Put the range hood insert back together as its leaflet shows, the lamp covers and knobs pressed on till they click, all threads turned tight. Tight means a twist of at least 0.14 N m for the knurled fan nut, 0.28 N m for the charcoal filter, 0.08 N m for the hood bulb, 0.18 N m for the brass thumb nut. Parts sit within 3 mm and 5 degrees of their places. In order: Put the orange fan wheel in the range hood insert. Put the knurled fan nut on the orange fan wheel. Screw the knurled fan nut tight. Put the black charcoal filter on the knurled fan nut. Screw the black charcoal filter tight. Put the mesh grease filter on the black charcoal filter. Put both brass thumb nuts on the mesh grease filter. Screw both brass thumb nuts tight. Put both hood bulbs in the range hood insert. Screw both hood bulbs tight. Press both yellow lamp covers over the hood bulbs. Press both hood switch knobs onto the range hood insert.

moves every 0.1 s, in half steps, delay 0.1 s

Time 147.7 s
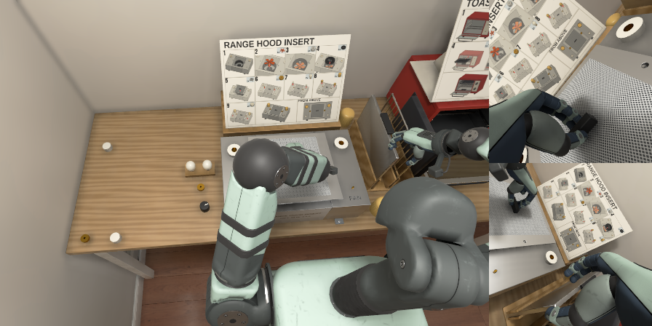C562 R611676349500600500451500587048t512509605i520569606m505570605r492534555e669639281 L543706359499600501505501400007t513472604i520453606m506453605r492464547e508609302

hold
L495498497500498500500
hold
L495498497
L497498496
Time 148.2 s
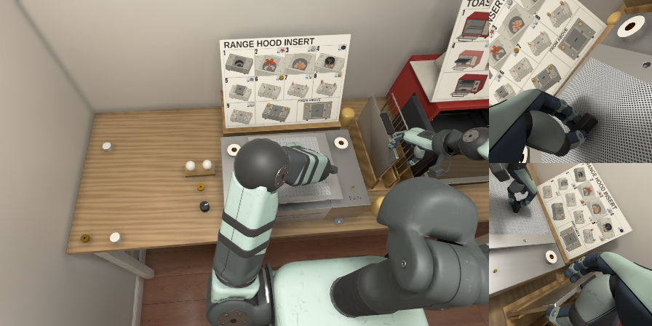C562 R611676349500600500451500587048t512509605i520569606m505570605r492534555e669639281 L543706359499600501507501400007t513472604i520453606m506453605r492464547e508609302

L499498496
L501498496500502500500
hold
Lt502485495
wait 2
L499486496
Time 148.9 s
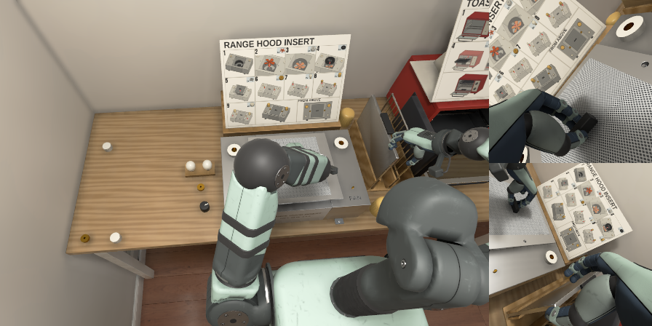C562 R611676349500600500451500587048t512509605i520569606m505570605r492534555e669639281 L543706359499600501506501400007t513473604i520453606m506453605r492464547e509609302

L499474496
L497470496
L497474496
L498484498
L498492498
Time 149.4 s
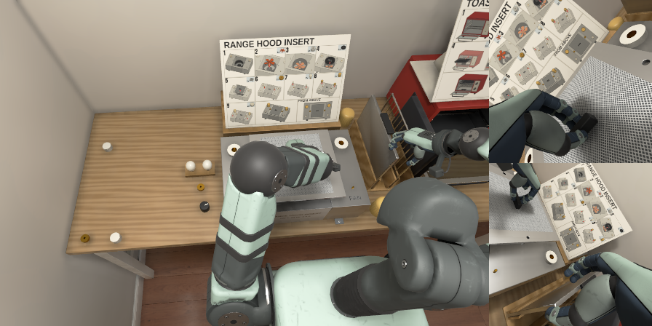C562 R611676349500600500451500587048t512509605i520569606m505570605r492534555e669639281 L543700359499600501506501400007t513473604i520453606m506453605r492464547e507606299

L498498498
hold
hold
hold
hold
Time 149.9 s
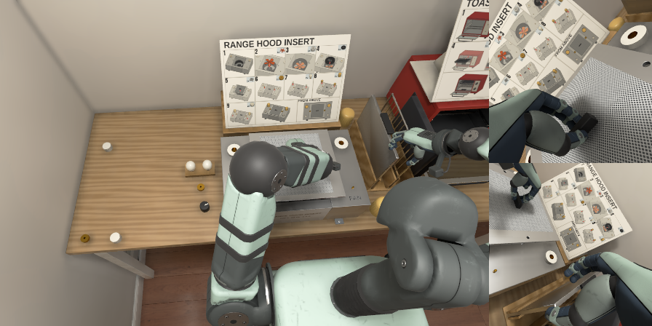C562 R611676349500600500451500587048t512509605i520569606m505570605r492534555e669639281 L543700359499600501506501400007t513473604i520453606m506453605r492464547e507606299

L497498496
hold
hold
L496510501504500497500
L492520501
